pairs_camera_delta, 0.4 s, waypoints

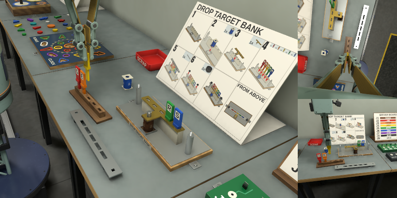R -173 -132 793, -6 84 54, -81 27 -51, 4. Base. Camera 506, 6 -84 -54

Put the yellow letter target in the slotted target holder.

position x=-4 y=+46 z=+30 rotation rx=-0.1 ry=+0.1 rz=-0.2 grip=-4 | base forward=+0 left=-1 turn_left=+0.0
